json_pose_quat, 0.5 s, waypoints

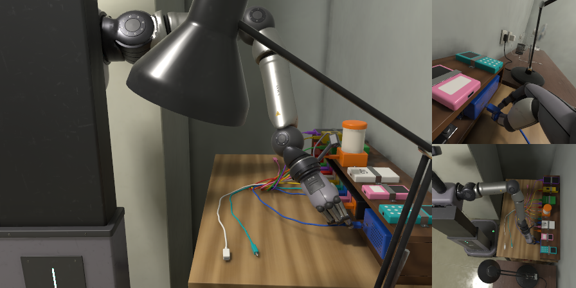R -174 -602 48, -5 -59 -81, -100 9 0, 3, tips 14 28 104, 13 50 105, 5 38 53, -8 36 47. Base. Camera -808 -349 392, 96 1 -28, 0 -100 -1
{"arm": {"position": [-0.174, -0.602, 0.048], "rotation": [0.227, 0.641, -0.703, 0.210], "gripper": 0.003, "thumb": [0.014, 0.028, 0.104], "index": [0.013, 0.050, 0.105], "middle": [0.005, 0.038, 0.053], "ring": [-0.008, 0.036, 0.047]}, "base": [0.000, 0.000, 0.000]}

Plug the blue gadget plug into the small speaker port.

{"arm": {"position": [-0.172, -0.612, 0.049], "rotation": [0.244, 0.663, -0.686, 0.175], "gripper": 0.001, "thumb": [0.014, 0.034, 0.102], "index": [0.014, 0.043, 0.103], "ring": [-0.008, 0.035, 0.048]}}
